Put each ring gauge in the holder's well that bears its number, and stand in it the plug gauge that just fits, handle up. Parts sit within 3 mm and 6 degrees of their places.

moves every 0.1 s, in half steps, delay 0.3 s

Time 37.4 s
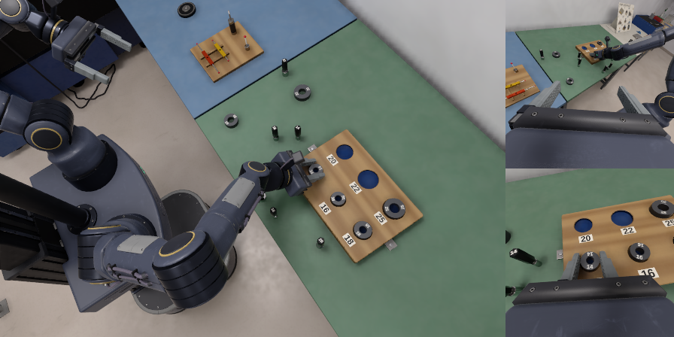C567 R513723338569564534544500410037e456632264 L397656385582549470478478405110e280620366

hold
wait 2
R500494500
R498476501500498500500
R497458507500498500521
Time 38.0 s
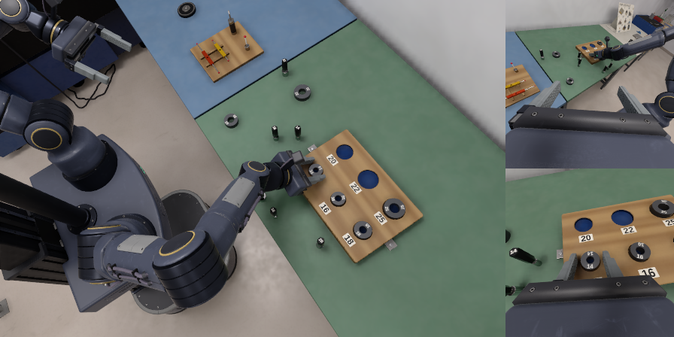C567 R513724338569564534544500410048e456632264 L397656385582549470478478405110e280620366

R493442526499494498500
R490438547501490497500
R485446576502488499500
R481460599502484499500
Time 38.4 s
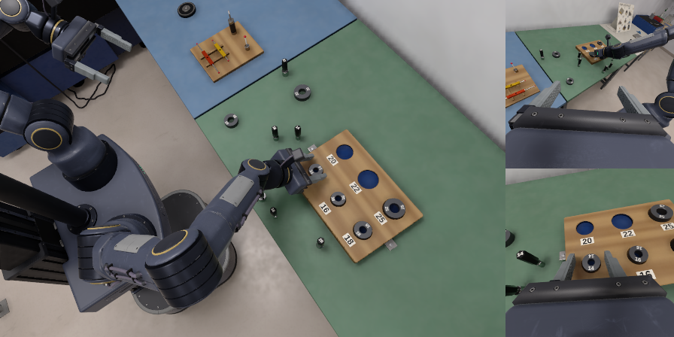C567 R513718339568564534545500411069e452627265 L397656385582549470478478405110e280620366

R477476611502480499500
R478486610502480496500
R478494612502480496500
R477500615503480498500
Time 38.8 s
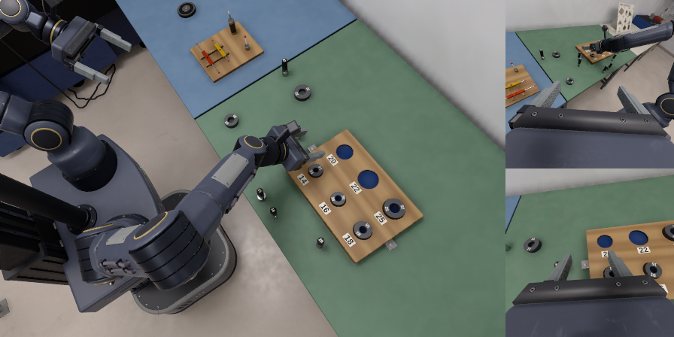C567 R510708357565563542554500416069e451625274 L397656385582549470478478405110e280620366

R478508612502480499500
R482514607501482497500
R489524596502484496500
R494530578503488498500
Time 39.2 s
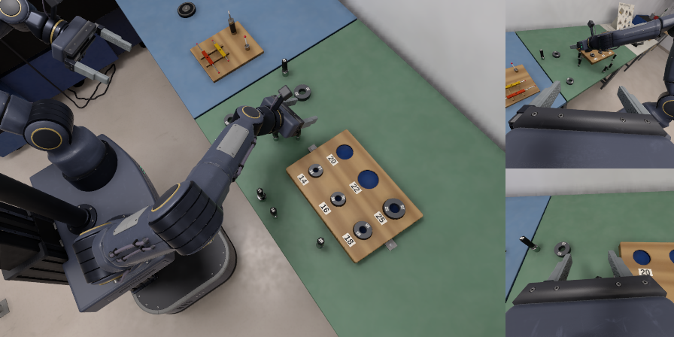C567 R506707378560562551564500423069e455629284 L397656385582549470478478405110e280620366

R500532548
R503528527502496499500
R504516509
hold
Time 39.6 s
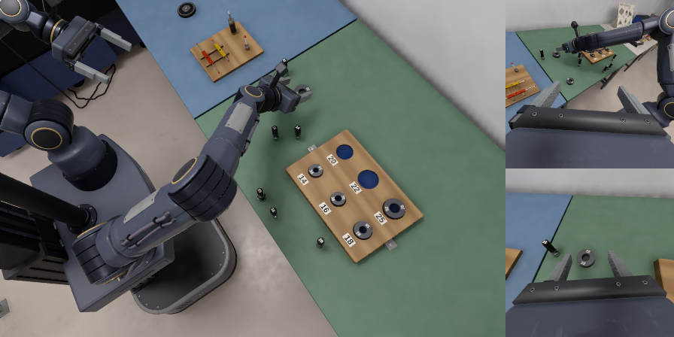C567 R504712399555561558573500431069e458638298 L397656385582549470478478405110e280620366

R499498498
hold
R499502498
R502514503
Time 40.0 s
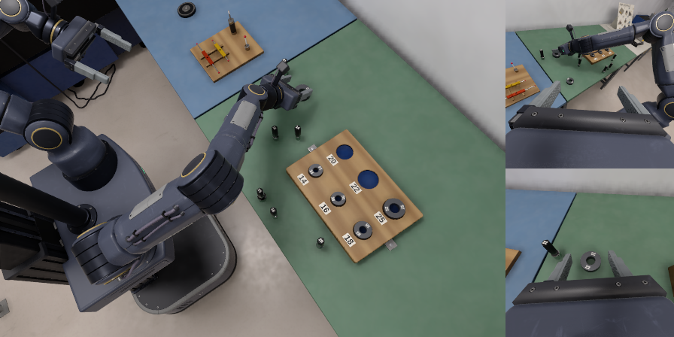C567 R505717403554560559574500433069e460642301 L397656385582549470478478405110e280620366

R507528507
R509538511
R511540510500500500500
R507534507
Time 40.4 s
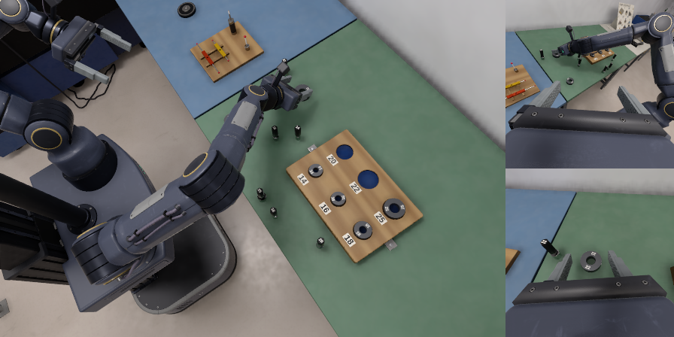C567 R505720404554560559574500433069e461644303 L397656385582549470478478405110e280620366

R505522504500500500460
R502510503500500500460
R500502500500500500460
R499500498
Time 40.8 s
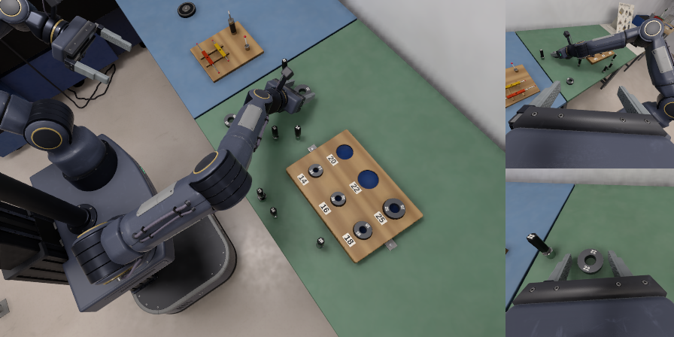C567 R507727406554560559574500433069e463650306 L397656385582549470478478405110e280620366

R499498498500500500460
R499498498500500500460
R499498498500500500490
R499498498500500500490
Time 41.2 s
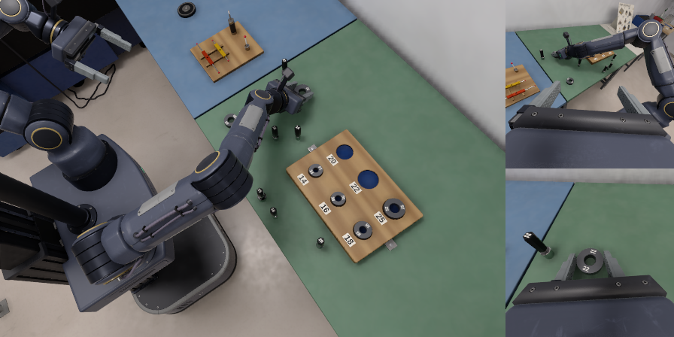C567 R507728406554560559574500433053e463651306 L397656385582549470478478405110e280620366

R499498498500500500490
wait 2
R499480496
R503460491500502500500
R512444475502506499500
R522442457502510499500
R536448434500514500500
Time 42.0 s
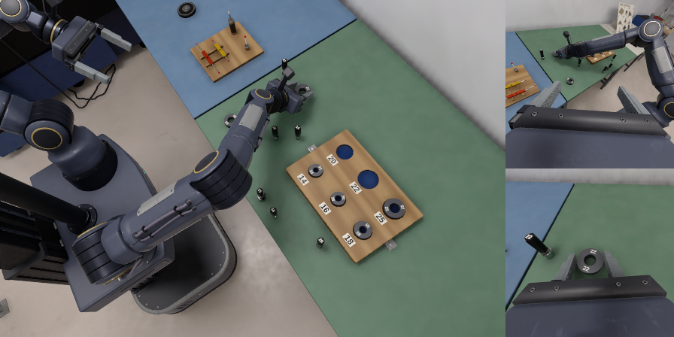C567 R508725405554561559574500432053e463650306 L397656385582549470478478405110e280620366

R544458417500516500500
R549472406500520500500
R551480402500522500500
R550488405500522500500e500486450
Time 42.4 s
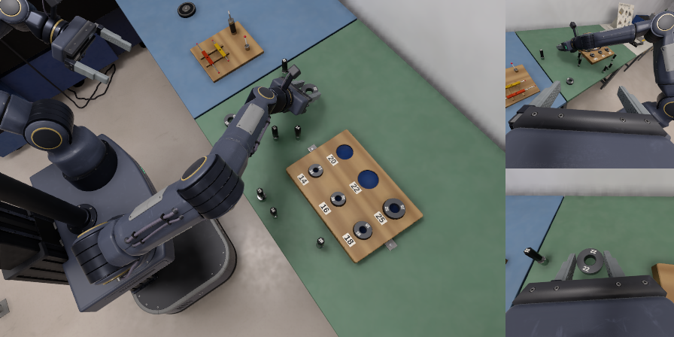C567 R513715395558560554568500427053e460641299 L397656385582549470478478405110e280620366

R553490401500524500500
R551494402499524498500
R549498403499522498500
R542498415500518500500
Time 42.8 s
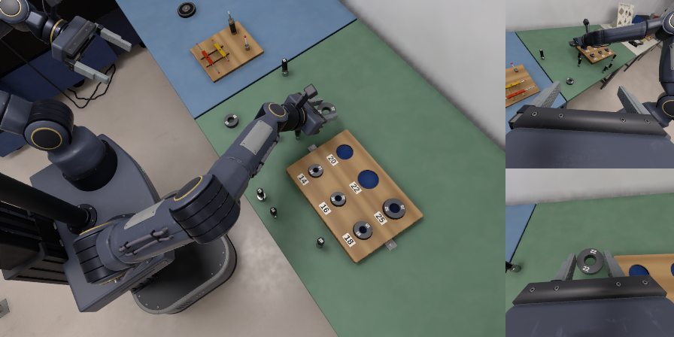C567 R524711375566561545556500417053e460636288 L397656385582549470478478405110e280620366

R537500425500516500500
R526500445500512500500
R518500462502508499500
R510498482
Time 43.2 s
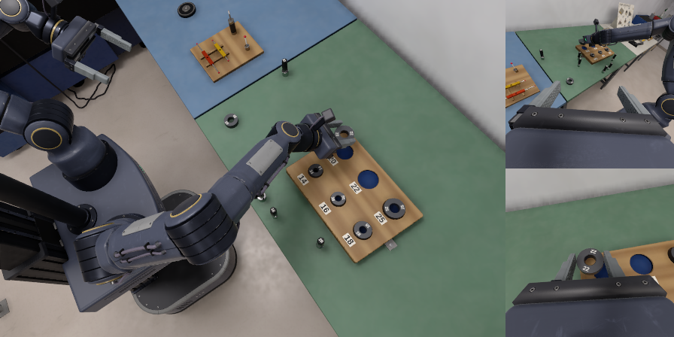C567 R535711354572561533542500409053e459634278 L397656385582549470478478405110e280620366

hold
hold
hold
hold
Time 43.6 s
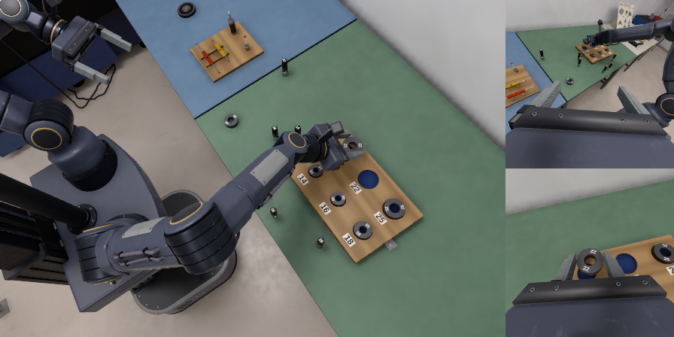C567 R538712349574560531538501408053e459634276 L397656385582549470478478405110e280620366

hold
R496496501
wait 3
R508500483498502501500
R516502463498504504500
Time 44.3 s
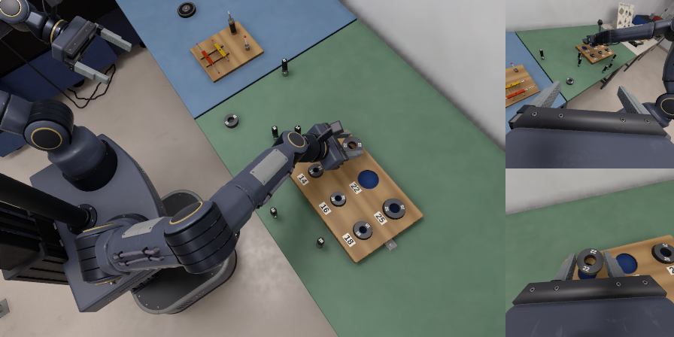C567 R537712350574560531538500408053e459634276 L397656385582549470478478405110e280620366

R528506444499506506500
R533512433497508507500
R531520434497508507500
R528524441497506507500
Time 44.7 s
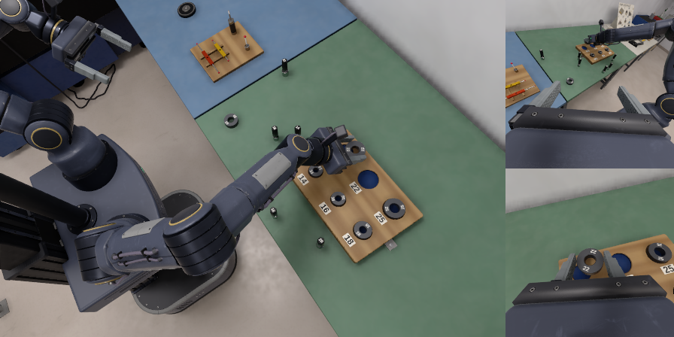C567 R541713343573562528536500407053e458633274 L397656385582549470478478405110e280620366

R519528459498504504500
R509526477
R502522492
R501514497
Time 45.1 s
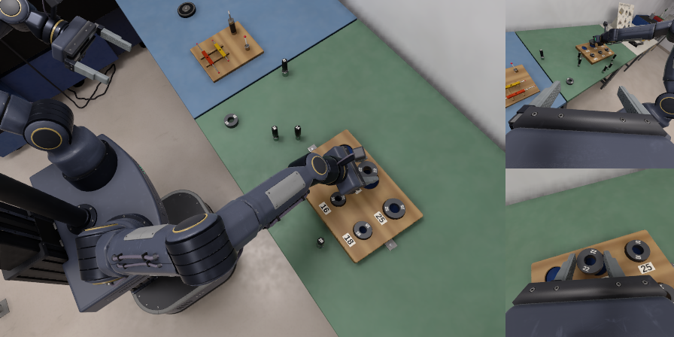C567 R547717332571566524532500405053e459635271 L397656385582549470478478405110e280620366

R500508500
R500504500501500497500
R498506497503500491500
R496504498506500487500
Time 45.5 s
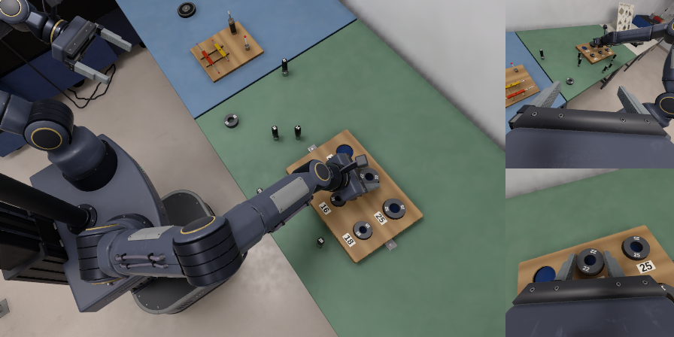C567 R548722330571566524532500405053e461638271 L397656385582549470478478405110e280620366

R496500501505500490500
hold
hold
hold
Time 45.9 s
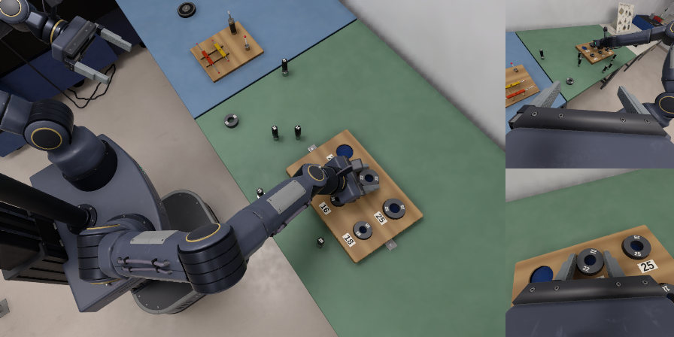C567 R548724330575561525531500405053e462640269 L397656385582549470478478405110e280620366

R497498499500500500511
hold
hold
hold
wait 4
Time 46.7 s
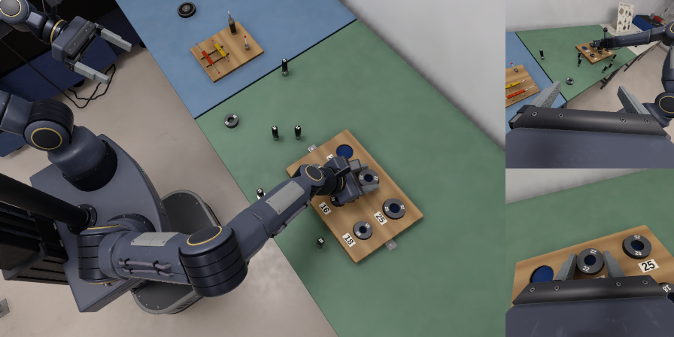C567 R548723330576560525532500405053e463641268 L397656385582549470478478405110e280620366

R494488499
R483472499
R462458504500496500500
R438454514498490501497
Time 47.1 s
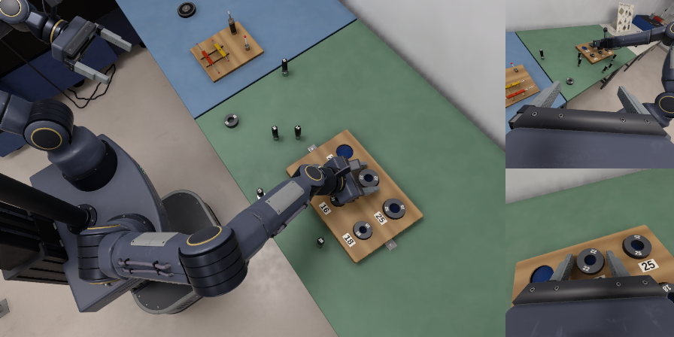C567 R548723330576560525532500405064e463641268 L397656385582549470478478405110e280620366

R416458529498486501500
R400466541498482501500
R396476549498480501500
R395484552498478501500
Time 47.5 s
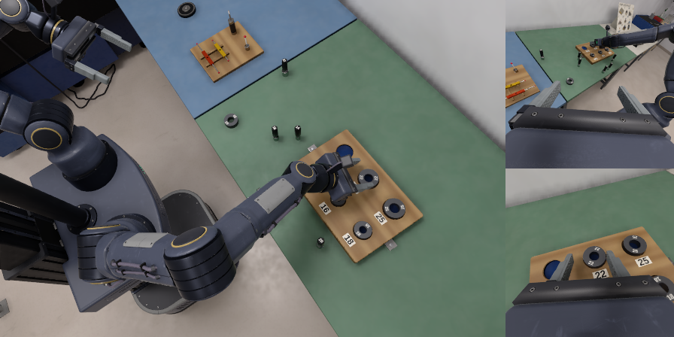C567 R538715332574561528536500407062e456631265 L397656385582549470478478405110e280620366

R395490554499474503500
R396492553499474503500
R393494556499474503500
R391496557500472500500
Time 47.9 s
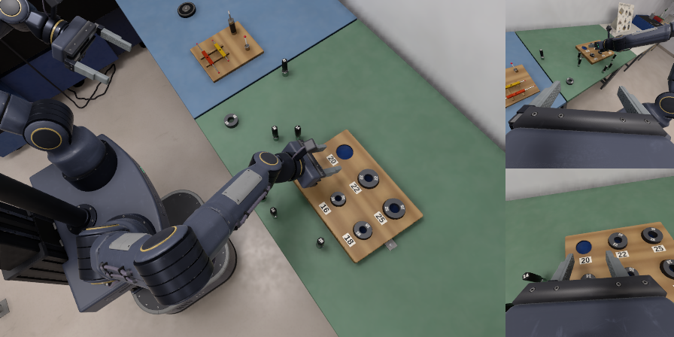C567 R519711341570561537548499412061e451626265 L397656385582549470478478405110e280620366

R394500557498472501500
R394500557499472503500
R392502558499472503500
R396504556498474501500
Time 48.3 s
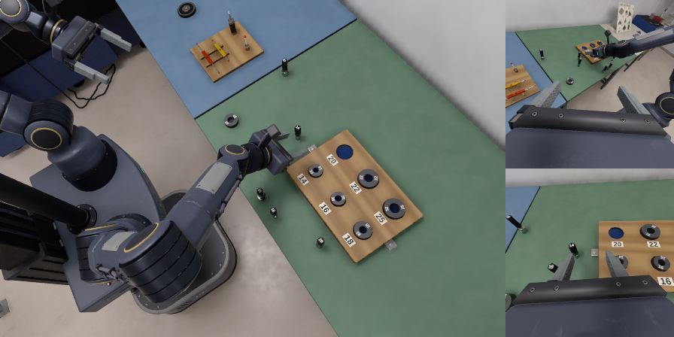C567 R497710353561562550564499423061e448623266 L397656385582549470478478405110e280620366

R394506557498476501500
R397506558499480503500
R405512555499482503500
R416516550500484500500
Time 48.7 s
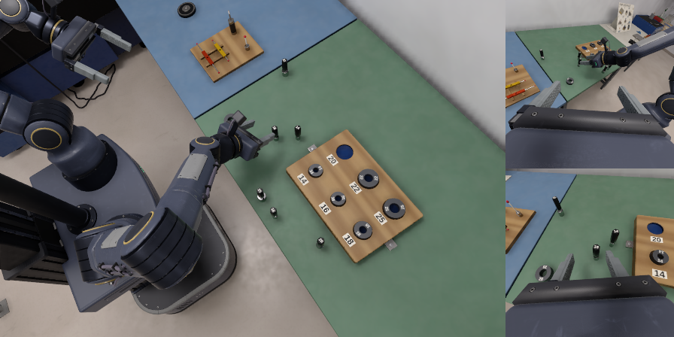C567 R474710366549563560578499437061e448622271 L397656385582549470478478405110e280620366

R437520539500488500500
R461522528
R480518518
R493508507500498500500
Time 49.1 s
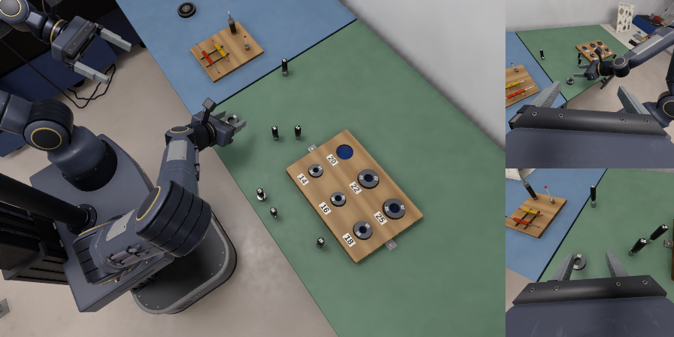C567 R454713377540564565586500448061e451625283 L397656385582549470478478405110e280620366

hold
hold
hold
hold
